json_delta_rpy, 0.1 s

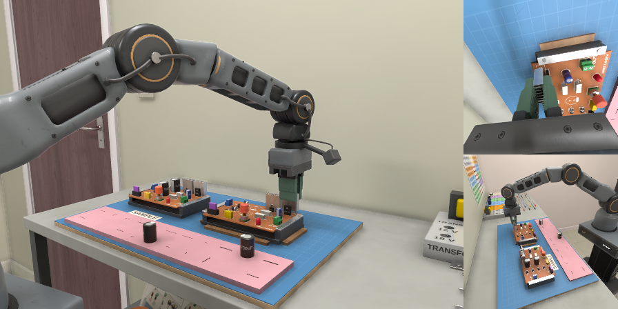R 599 -268 86, 0 0 -100, -98 18 0, 11. Base. Camera -141 -496 306, 88 44 -17, 44 -90 -1

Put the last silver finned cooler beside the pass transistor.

{"arm": {"position": {"x": -1.3, "y": 0.3, "z": 0.3}, "grip": 0.00}}
